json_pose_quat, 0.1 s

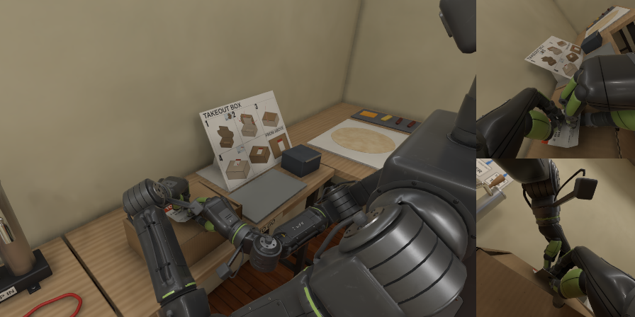R 500 149 911, 86 4 -50, 50 2 86, 0, tips 14 42 124, 23 53 125, 4 52 125, -10 43 56, -22 42 51. L 554 147 910, 24 -26 -94, -47 81 -34, 0, tips 14 -43 123, 25 -51 126, 6 -52 125, -10 -42 57, -22 -41 52. Base. Camera 22 506 1412, 59 -65 -49, -73 -68 2
{"right": {"position": [0.500, 0.149, 0.911], "rotation": [0.344, 0.601, 0.625, 0.361], "gripper": 0.000, "thumb": [0.014, 0.042, 0.124], "index": [0.023, 0.053, 0.125], "middle": [0.004, 0.052, 0.125], "ring": [-0.010, 0.043, 0.056], "little": [-0.022, 0.042, 0.051]}, "left": {"position": [0.554, 0.147, 0.910], "rotation": [0.081, -0.262, 0.949, -0.158], "gripper": 0.000, "thumb": [0.014, -0.043, 0.123], "index": [0.025, -0.051, 0.126], "middle": [0.006, -0.052, 0.125], "ring": [-0.010, -0.042, 0.057], "little": [-0.022, -0.041, 0.052]}, "base": [0.000, 0.000, 0.000]}

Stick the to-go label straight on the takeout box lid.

{"right": {"position": [0.500, 0.148, 0.911], "rotation": [0.343, 0.601, 0.625, 0.361], "thumb": [0.014, 0.058, 0.117], "index": [0.021, 0.044, 0.121], "middle": [0.005, 0.042, 0.119]}, "left": {"position": [0.554, 0.147, 0.905], "rotation": [0.081, -0.262, 0.949, -0.159], "thumb": [0.014, -0.045, 0.122], "index": [0.024, -0.050, 0.125], "middle": [0.006, -0.051, 0.125], "ring": [-0.010, -0.042, 0.059], "little": [-0.021, -0.040, 0.054]}}
